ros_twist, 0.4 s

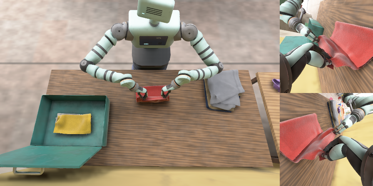R 488 -72 125, 42 2 -91, -6 100 -1, 0, tips 11 36 104, 16 48 103, 3 46 106. L 475 91 125, 43 3 -90, -6 100 0, 0, tips 13 -34 104, 18 -46 105, 3 -43 105. Base. Camera 808 -77 1135, -33 -1 -94, -1 100 -1

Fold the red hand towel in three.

right_twist: {linear: {x: -0.066, y: -0.005, z: -0.058}, angular: {x: 0.02, y: -0.22, z: 0.00}}
right_gripper: {position: 0.000}
right_thumb: {thumb_x: 0.000, thumb_y: 0.000, thumb_z: 0.000}
right_index: {index_x: 0.000, index_y: 0.000, index_z: 0.000}
right_middle: {middle_x: 0.000, middle_y: 0.000, middle_z: 0.000}
left_twist: {linear: {x: -0.065, y: -0.002, z: -0.057}, angular: {x: 0.02, y: -0.20, z: 0.00}}
left_gripper: {position: 0.000}
left_thumb: {thumb_x: 0.000, thumb_y: 0.000, thumb_z: 0.000}
left_index: {index_x: 0.000, index_y: 0.000, index_z: 0.000}
left_middle: {middle_x: 0.000, middle_y: 0.000, middle_z: 0.000}
cmd_vel: {linear: {x: 0.000, y: 0.000}, angular: {z: 0.000}}
